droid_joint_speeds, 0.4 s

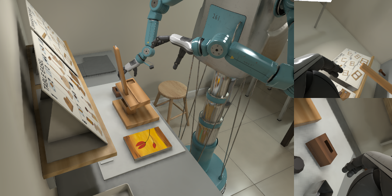R joints 28 57 -98 74 -25 -42 113, 313 -492 91, 2 -35 -94, 99 -12 6, 92, tips 15 -7 124, 21 100 125, 4 100 125. L joints 42 41 -53 117 64 -34 -5, 430 14 491, 26 -51 -82, -37 73 -57, 96, tips 15 12 123, 21 -106 124, 4 -106 125. Torso joints 597. Camera 957 651 895, -46 -65 -60, -84 55 5

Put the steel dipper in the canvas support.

[-0.12, -0.29, 0.07, -0.49, -0.16, 0.13, 0.21, 0.41, 0.000, 0.042, 0.001, 0.000, -0.043, 0.000, 0.000, -0.041, 0.000, 0.00, 0.00, 0.00, 0.00, 0.00, 0.00, 0.00, 0.00, 0.000, 0.000, 0.000, 0.000, 0.000, 0.000, 0.000, 0.000, 0.000, 0.000]
